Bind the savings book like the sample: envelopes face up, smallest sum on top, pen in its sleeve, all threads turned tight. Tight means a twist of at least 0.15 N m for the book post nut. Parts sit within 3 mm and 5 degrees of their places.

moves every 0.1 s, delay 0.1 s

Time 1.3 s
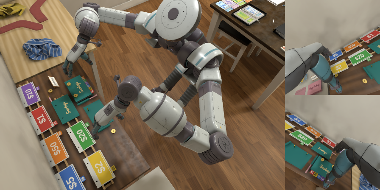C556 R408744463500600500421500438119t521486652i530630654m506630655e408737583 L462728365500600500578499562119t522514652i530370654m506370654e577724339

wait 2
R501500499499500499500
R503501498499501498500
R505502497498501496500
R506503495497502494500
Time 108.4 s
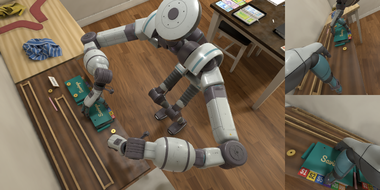C556 R430795421514599491414507449103t522495653i530620654m506617655e408772545 L471780356501600499587499450083t521514652i521376654m509446593e601747340

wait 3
R500505500
hold
R500501500
R500497500
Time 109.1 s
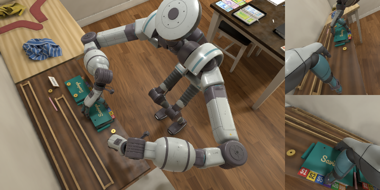C556 R430795422513599491414507449103t522495653i530620654m506617655e408772545 L471780356501600499587499451083t521514652i521376654m509446593e601747340

R500494500
R500492500
R501493500
hold
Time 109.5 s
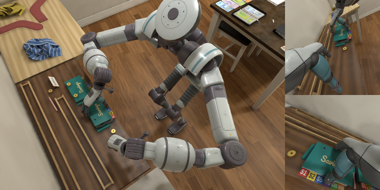C556 R430793422515599492414508449103t522495653i530620654m506617655e407771544 L471780356501600499587499450083t521514652i521376654m509446593e601747340

R500499500
hold
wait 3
R502499497502501496500
R504498494504501493500
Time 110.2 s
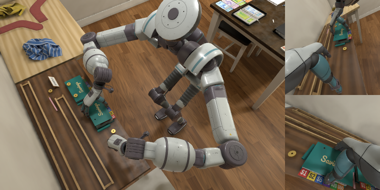C556 R430793422515599492414509450103t522495653i530620654m506617655e407771543 L471781356501600499587499450083t521514652i521376654m509446593e601747340

R503499494504501495500
R501502498
R500504500
R500504501
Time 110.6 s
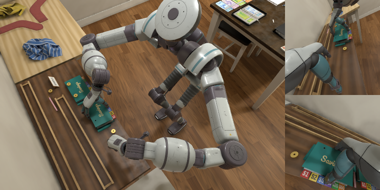C556 R431793420520598496414516451103t522495653i530620654m505617655e407771540 L471781356501600499587499450083t521514652i521376654m509446593e601747340

R500504500
R500504500
R499503499
R499502499500500499500
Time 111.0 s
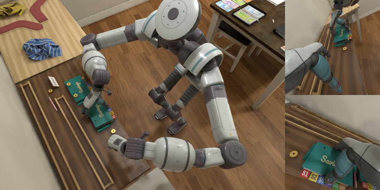C556 R431794420520598496414515451103t522495653i530620654m505617655e407772540 L471780356501600499587499450083t521514652i521376654m509446593e601747340

R501502499
R503501499
R503501501e499497501
R502501503
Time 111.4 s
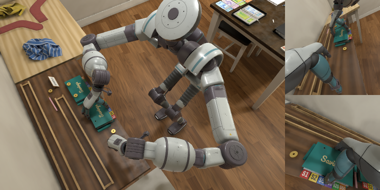C556 R431794420520598496414516451103t522495653i530620654m505618655e407771540 L471780356501600499587499450083t521514652i521376654m509446593e601747340

R499502503
R498502502
R497501499
R498501498
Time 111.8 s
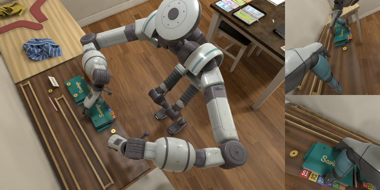C556 R431794421520598496414516451103t522495653i530620654m506617655e407771541 L471780356501600499587499451083t521514652i521376654m509446593e601747340

R500501498
R502501500
R502503500
R501505500
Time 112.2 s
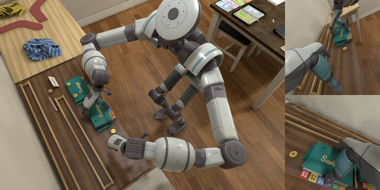C556 R431794420520598496414516451103t522495653i530620654m505617655e407771540 L471781356501600499587499450083t521514652i521376654m509446593e601747340

hold
hold
hold
R501500500
R501496500
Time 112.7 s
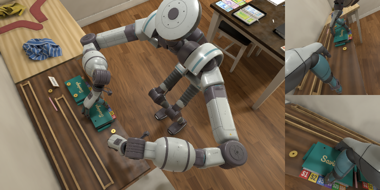C556 R431794420519598495414515451103t522495653i530620654m505617655e407771540 L471780356501600499587499450083t521514652i521376654m509446593e601747340

R501492500
R500491500
R500493500
hold
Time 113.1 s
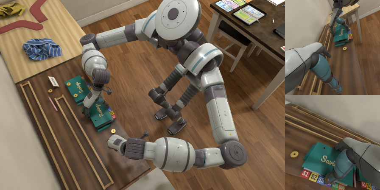C556 R431792420521598496414516451103t522495653i530620654m505617655e407770540 L471781356501600499587499451083t521514652i521376654m509446593e601747340

hold
hold
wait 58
R499490500
R496482498500500501500
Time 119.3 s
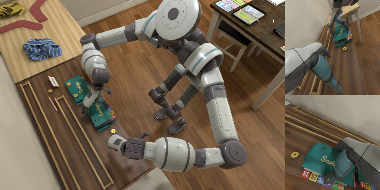C556 R431791420521598496414516451103t522495653i530620654m505617655e407770539 L471781356501600499587499450083t521514652i521376654m509446593e601747340

R484481490498499502500
R472490482497499504500e497491495
R464497477497499505500e498493495
R462499475496498505500e499496493
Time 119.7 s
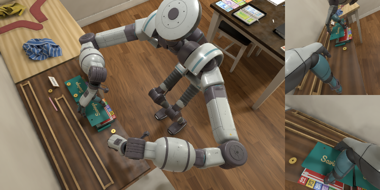C556 R424785415518598494414512450103t522495653i530620654m505617655e406766537 L471781356501600499587499451083t521514652i521376654m509446593e601747340

R462499474496498505500e500498493
R462500475495498506500e500499492
R462500475495499506500e500499492
R463503477496499505500e500501492
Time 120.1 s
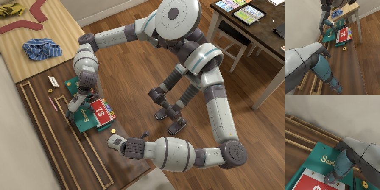C556 R406785403511599488415503447103t522495653i530620654m505617655e406765533 L471781356501600499587499451083t521514652i521376654m509446593e601747340

R473511483497499504500e502504495
R485520490498499503500
R494524496498500502500
R498523498
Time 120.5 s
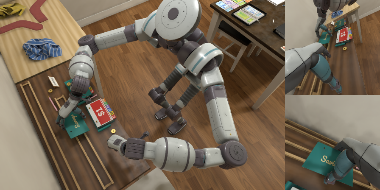C556 R399790398507599486416499446103t522495653i530620654m505617655e407768532 L471780356501600499587499451083t521514652i521376654m509446593e601747340

R500518500
R501513500
hold
hold
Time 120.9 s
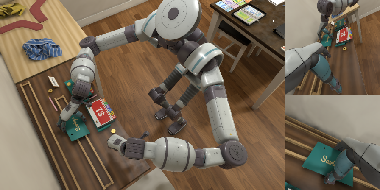C556 R399797398507599485416497446103t522495653i530620654m505617655e408771533 L471781356501600499587499450083t521514652i521376654m509446593e601747340

R500501500
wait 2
Rt501513502i499491502
Rt500504501i500497501
Rt500499500i500499500
Ri500499500m500501500
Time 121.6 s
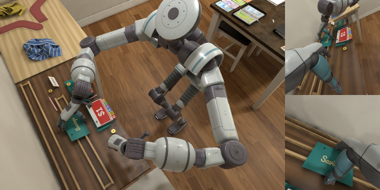C556 R399797398506599485416497446106t521493653i530621654m506617655e408771533 L471781356501600499587499450083t521514652i521376654m509446593e601747340

Ri500501500m500502500
Rt500500501
Rt500498500i500503500m500505500
R499501499t500495499i500506500m500511500
Rt501493498i500504500m500516499
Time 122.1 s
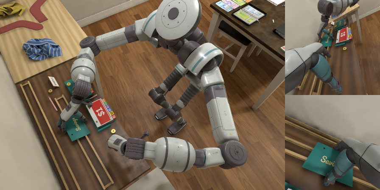C556 R399797398506599485416497446111t521491653i530624654m506620655e408771533 L471780356501600499587499450083t521514652i521376654m509446593e601747340

Ri500504499m500514499
Rt500498500
Rm500499500
Rm500496500
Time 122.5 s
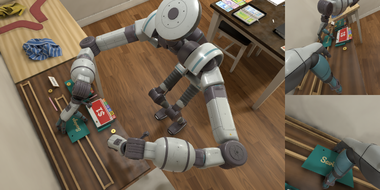C556 R398797398507599485416498446119t522485651i530630653m505635654e408771533 L471781356501600499587499450083t521514652i521376654m509446593e601747340

Rm500495500
hold
hold
hold
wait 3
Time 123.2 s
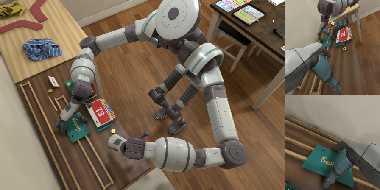C556 R398797398507599485416498446119t521486651i530630653m506630654e408771533 L471781356501600499587499450083t521514652i521376654m509446593e601747340

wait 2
R499500500
hold
R499500499
R499500499
R499500499
hold
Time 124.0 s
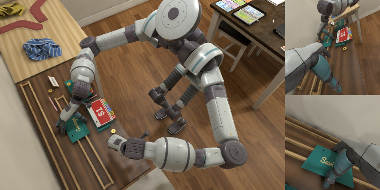C556 R398797397507599485416498446119t521486651i530630653m506630654e408771533 L471781356501600499587499450083t521514652i521376654m509446593e601747340

R500499500
R500495499502499501500
R501490499505498503500
R503489498509497505500
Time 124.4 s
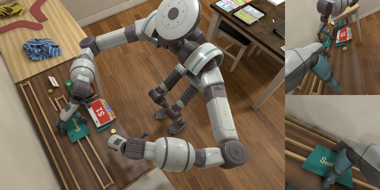C556 R398795397505599488417498445119t521486651i530630653m506630654e407769531 L471781356501600499587499450083t521514652i521376654m509446593e601747340

R505491498512497506500e495480481
R503495498509498505500e497486484
Re498492494
hold
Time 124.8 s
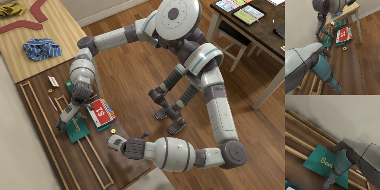C556 R399793397499600499418498443119t521486651i530630653m506630654e406764525 L471781355501600499587499451083t521514652i521376654m509446593e601747340

R500500501
hold
hold
hold
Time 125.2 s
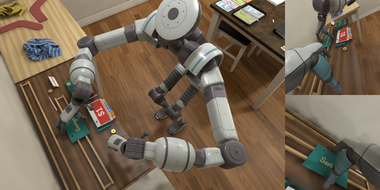C556 R399793397499600499418498443119t521486651i530630653m506630654e406764525 L471781356501600499587499451083t521514652i521376654m509446593e601747340

R500500499
hold
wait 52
R500504500
R499508500
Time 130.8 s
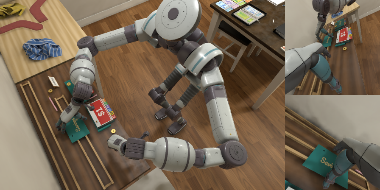C556 R399793397499600499418498443119t521486651i530630653m506630654e406764525 L471780356501600499587499450083t521514652i521376654m509446593e601747340

R499510500500500499500
R499508500
R500505500
hold
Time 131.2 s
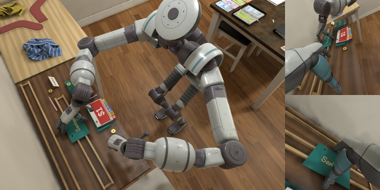C556 R399796397500600499418499443119t521486651i530630653m506630654e407766526 L471781356501600499587499450083t521514652i521376654m509446593e601747340

R500500500
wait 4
R500499501
hold
hold
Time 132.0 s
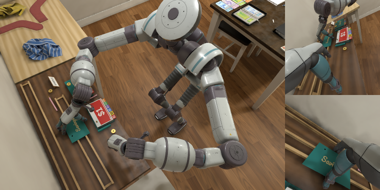C556 R399796397500600499418499443119t521486651i530630653m506630654e407766526 L471781356501600499587499450083t521514652i521376654m509446593e601747340

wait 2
R499501500t500505502i500494502m500498501
Rt500509502i500490502m500494501
R500501500t500511501i500488501m500491500
Rt500501501i500489500m500490500
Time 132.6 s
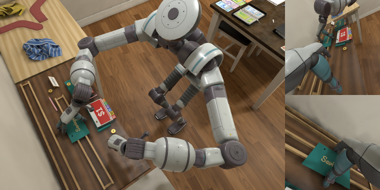C556 R398796397500600499418499443114t521490653i530623655m506626655e407766526 L471781356501600499587499450083t521514652i521376654m509446593e601747340

Ri500502500m500490500
Rt500504502i499498501m500502500
Rt500512503i499495501m500503500
Rt500517503i499489501m501500500
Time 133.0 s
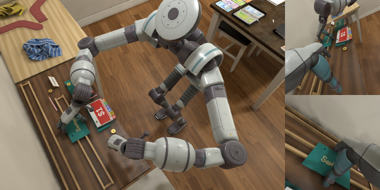C556 R398797397500600499418499443110t521491653i530621655m506621655e407766526 L471781356501600499587499451083t521514652i521376654m509446593e601747340

Rt500516503m500496500
R500498500i500488502m500495500
R500491500i500487502
R502481501
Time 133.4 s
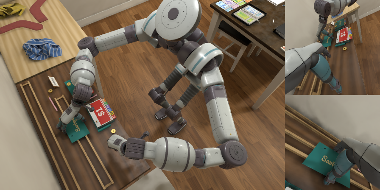C556 R398795397500600499418499443107t521493654i530621655m506620655e407765526 L471781356501600499587499450083t521514652i521376654m509446593e601747340

R509472505t501515503
R518470511
R531479520501501500500e497492509
R541491528501502500500e498498514
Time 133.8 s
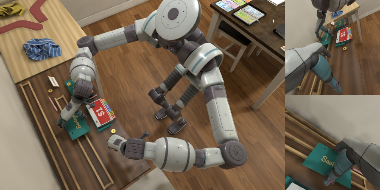C556 R403786400499600499418499443107t521493654i530621655m506620655e406762527 L471781356501600499587499450083t521514652i521376654m509446593e601747340

R548499532501502500500e499503516
R549501532501502500500e500505514
R546501530e501505510
R541503526501501499500e501505508
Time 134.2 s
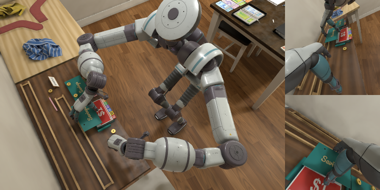C556 R421785413498600499416498445107t521493654i530621655m506620655e405763533 L471780356501600500587499450083t521514652i521376654m509446593e601747340

R528509518501501499500
R516514510
R506512504
R502506501
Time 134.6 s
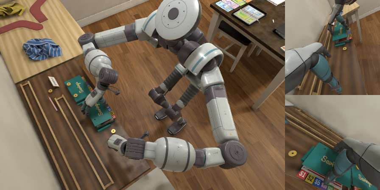C556 R431788420499600499416498446107t521493654i530621655m506620655e406766535 L471781356501600499587499451083t521514652i521376654m509446593e601747340

hold
hold
hold
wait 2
R500501500499501497500t501514503
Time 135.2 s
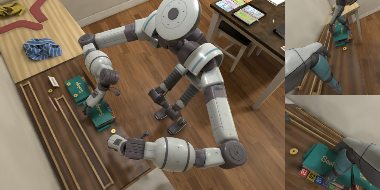C556 R432789420499600500416499446107t521493654i530621655m506620655e406766535 L471781356501600499587499450083t521514652i521376654m509446593e601747340

R501502501498502495500
R500504501498502495500
R500504500
R500504500
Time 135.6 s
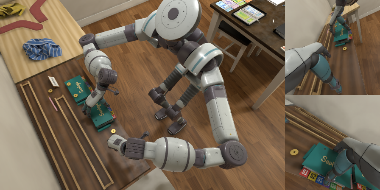C556 R432790420505600497415503448108t521492654i530621655m506620655e407768537 L471780356501600499587499450083t521514652i521376654m509446593e601747340

R501504500
hold
hold
hold
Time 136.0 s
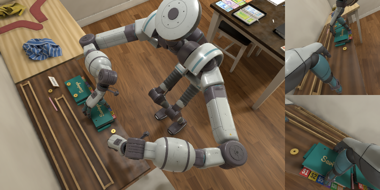C556 R432791420505600497415503448107t521492654i530621655m506620655e407769537 L471781356501600499587499451083t521514652i521376654m509446593e601747340

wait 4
R500501500500499501500
hold
R500502500
R500503500t501513503
R500503500
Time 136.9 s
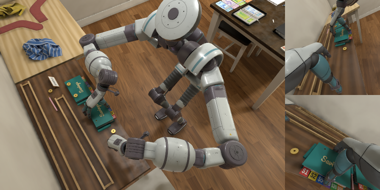C556 R432792420504600498415502447107t521492654i530621655m506620655e407769537 L471781356501600499587499450083t521514652i521376654m509446593e601747340

R500502500
hold
hold
hold
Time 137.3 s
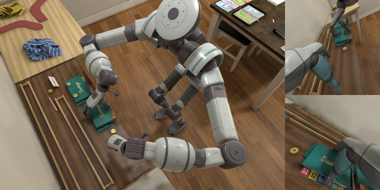C556 R432793420504600498415502447108t521492654i530620655m506620655e407770537 L471781356501600499587499450083t521514652i521376654m509446593e601747340

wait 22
R500500500t500512503m499498501
R500501500t500505501i500495501m500499500
R500502500t500501500i500501500m501500500
R499502500t500500501m500501499
Rt501500500i500501500m500501500
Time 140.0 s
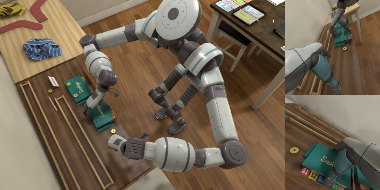C556 R432793420504600498415502447110t521490653i530622654m506621655e407770537 L471781356501600499587499450083t521514652i521376654m509446593e601747340

Rt500499500i500501500m500501500
Rt500498500i500502500m500503500
Ri500503500m500507500
Rt500497499i500505500m500508500
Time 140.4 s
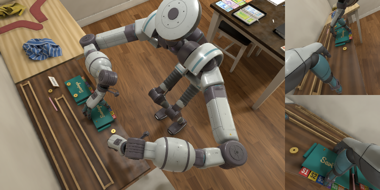C556 R432793420504600498415502447115t521489653i530624654m506624655e407770537 L471781356501600499587499451083t521514652i521376654m509446593e601747340

R500498500i500505499m500506500
R500489500501500501500i500504499
R499479500501500503500e496486492
R491474503501499504500t500499500e495481497
